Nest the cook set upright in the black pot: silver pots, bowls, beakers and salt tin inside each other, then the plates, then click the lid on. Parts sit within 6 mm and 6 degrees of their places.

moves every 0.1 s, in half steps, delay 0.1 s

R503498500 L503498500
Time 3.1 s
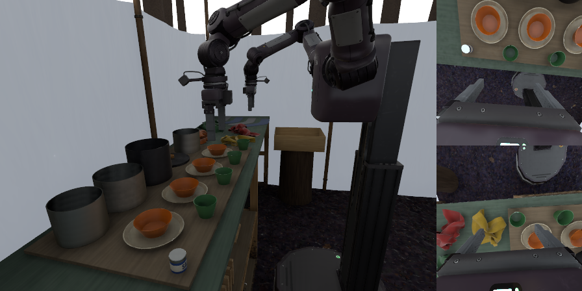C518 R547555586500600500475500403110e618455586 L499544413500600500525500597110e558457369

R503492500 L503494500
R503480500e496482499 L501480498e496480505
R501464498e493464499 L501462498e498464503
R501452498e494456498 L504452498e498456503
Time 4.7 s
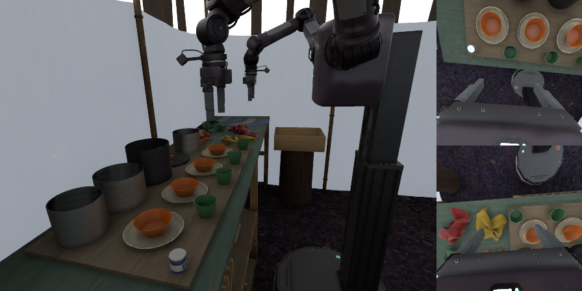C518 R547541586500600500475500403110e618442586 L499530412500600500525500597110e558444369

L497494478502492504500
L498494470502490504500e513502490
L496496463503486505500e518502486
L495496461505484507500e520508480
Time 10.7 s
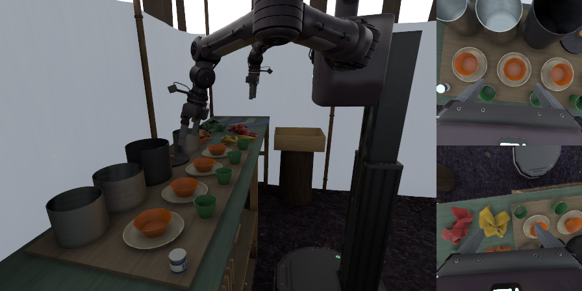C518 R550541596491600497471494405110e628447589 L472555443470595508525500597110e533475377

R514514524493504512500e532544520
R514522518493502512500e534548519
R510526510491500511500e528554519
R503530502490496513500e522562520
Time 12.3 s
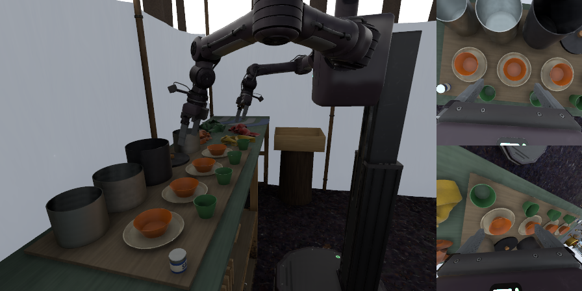C518 R527567568470587461527469409110e624498601 L472555443470595507525500597110e533475377

R448494421516458512500e412504489
R453490427519458512500e414492486
R457486435521460512500e415486482
R463486443524460511500e422474480
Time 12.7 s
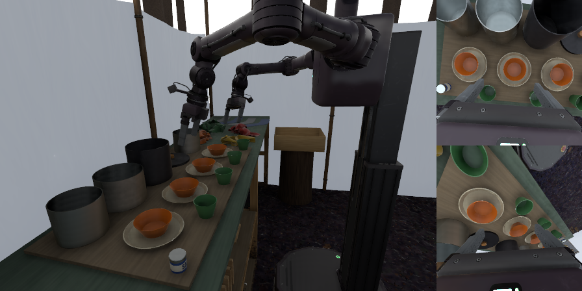C518 R516567553474589463554482418110e606499599 L472556443470595507525500597110e533475377

R467486454525462510500e427468476
R470484464528464509500e430462473
R472484471528466509500e435458472
R475484480528470509500e447458471
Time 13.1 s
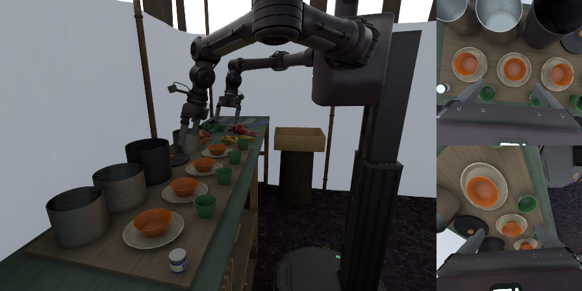C518 R507563542476594476579504439110e590491594 L472556443470595508525500597110e533475376

R479482488529474508500e451456469
R482482496529476508500e458456469
R483482502528478507500e465462473
R486484505523482506500e471468475
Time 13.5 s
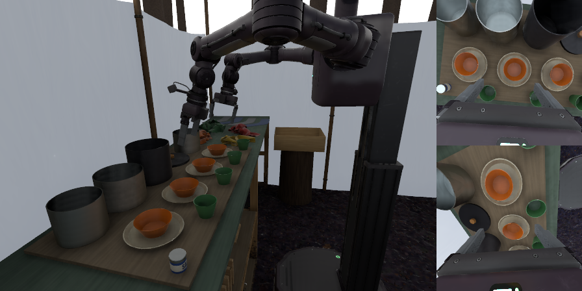C518 R502560540474596492589521460110e580481588 L472556442470595508525500597110e533475376

R487484507522486504500e477468477
R488484509519488505500e480472477
R492486507515492504500e483476479
R496490505510494503500
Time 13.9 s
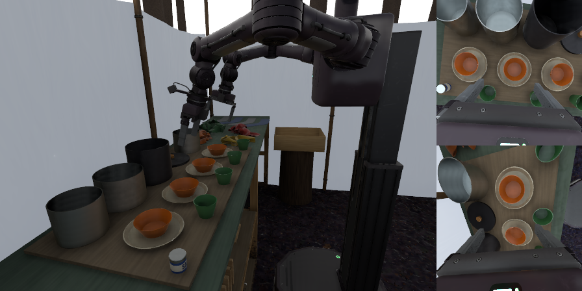C518 R498557541471596504592529473110e575474584 L472556442470595508525500597110e533475376

R499494504506496502500
hold
R502498501
hold
R503498500
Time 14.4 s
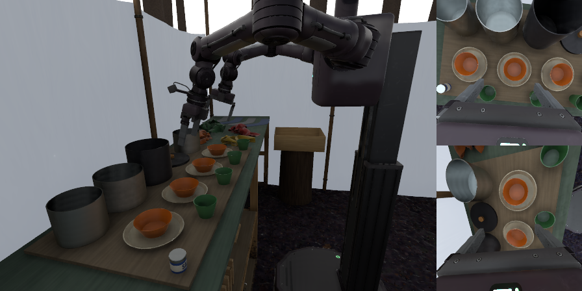C518 R497556542470595508592531477110e574472582 L472556442470595508525500597110e533475376

hold
hold
hold
R506498499
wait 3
